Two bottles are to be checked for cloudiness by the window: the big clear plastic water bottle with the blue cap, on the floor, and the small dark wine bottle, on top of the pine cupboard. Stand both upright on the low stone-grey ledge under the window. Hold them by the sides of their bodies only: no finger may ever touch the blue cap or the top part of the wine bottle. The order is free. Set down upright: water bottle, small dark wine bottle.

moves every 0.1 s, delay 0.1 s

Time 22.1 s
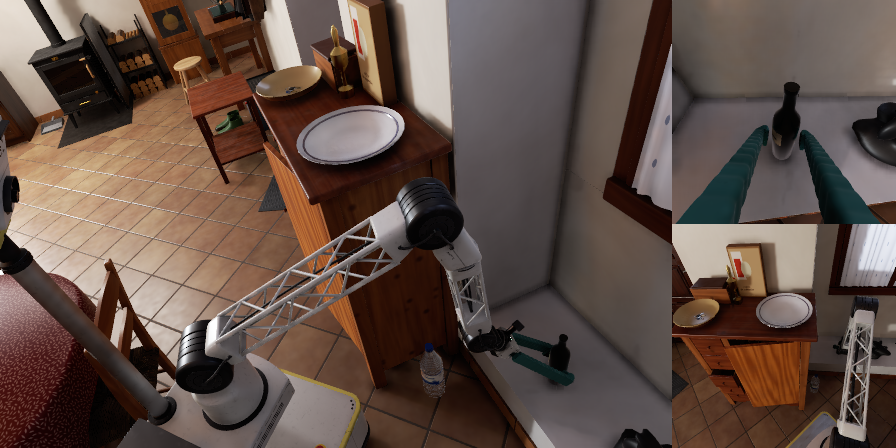C540 R615871457566574510514500401086e518667444

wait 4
R499500500
hold
hold
R500500500
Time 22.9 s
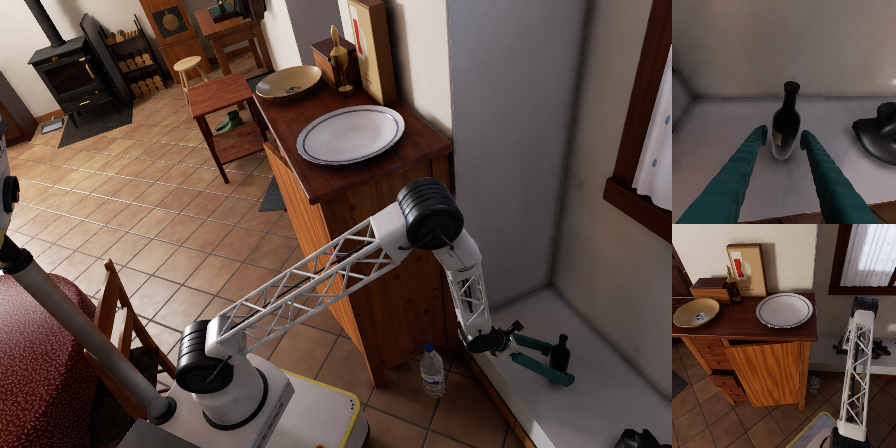C540 R615871457567574510514500401088e518667444

hold
R499499500500500500510
R496496500
R492491499499500500523
R485482498
R477474497500500500533
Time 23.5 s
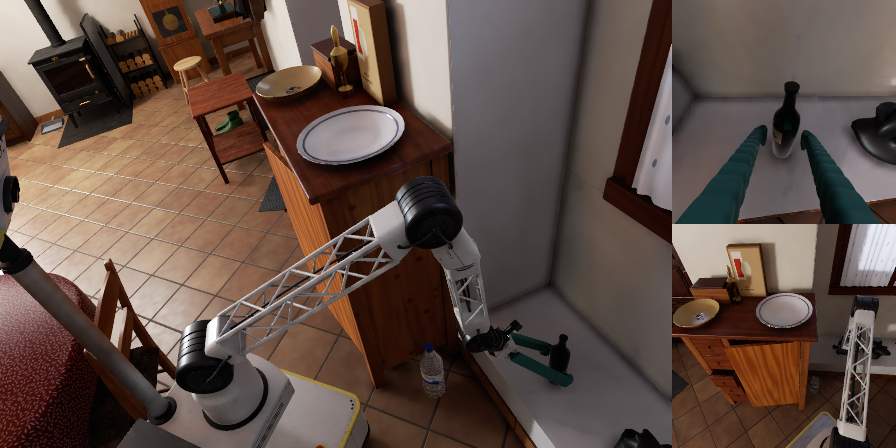C540 R614870457567574510514500401090e517666444

R469469496500499500500
R465468496500498500520
R465477496500495500500
R468490497500491500500
